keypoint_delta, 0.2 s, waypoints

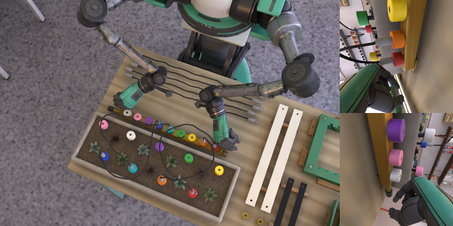R -301 1358 592, -75 57 32, -39 0 -92, 5, tips 15 32 124, 16 61 125, 6 44 74, -10 40 66, -22 39 59. L 154 1358 394, 75 57 -33, 40 0 92, 5, tips 15 -33 124, 16 -61 125, 7 -43 74, -10 -40 66, -21 -39 60. Base. Camera 1413, -6 93 36, 100 7 0

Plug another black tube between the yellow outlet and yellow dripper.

R500500500498500496501500504t500500500i500500500m499500500r500500500l500500500 L499501500503498504500498496t500501500i499499501m500500500r500500500l500500500 B478500500
